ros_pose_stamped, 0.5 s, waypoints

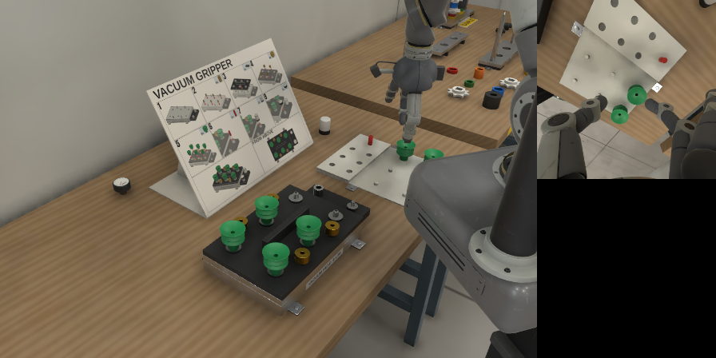R 561 -84 918, -1 0 -100, 93 -38 -1, 64, tips 0 -45 176, 30 124 157, 0 42 178, -30 125 157. Base. Camera -410 556 1510, 79 -24 -56, -28 -96 0
pose: {position: {x: 0.5608, y: -0.0837, z: 0.9175}, orientation: {x: -0.829, y: -0.559, z: 0.004, w: 0.004}}
gripper: {position: 0.0638}
thumb: {thumb_x: 0.0000, thumb_y: -0.0448, thumb_z: 0.1759}
index: {index_x: 0.0303, index_y: 0.1244, index_z: 0.1571}
middle: {middle_x: 0.0000, middle_y: 0.0423, middle_z: 0.1777}
ring: {ring_x: -0.0303, ring_y: 0.1249, ring_z: 0.1568}
base: {forward: 0.0000, left: 0.0000, turn_left: 0.000}

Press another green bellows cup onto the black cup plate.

pose: {position: {x: 0.5794, y: -0.1072, z: 0.8897}, orientation: {x: -0.837, y: -0.548, z: 0.001, w: 0.000}}
gripper: {position: 0.0642}
thumb: {thumb_x: 0.0000, thumb_y: -0.0452, thumb_z: 0.1760}
index: {index_x: 0.0303, index_y: 0.1243, index_z: 0.1571}
middle: {middle_x: 0.0000, middle_y: 0.0426, middle_z: 0.1777}
ring: {ring_x: -0.0303, ring_y: 0.1250, ring_z: 0.1571}
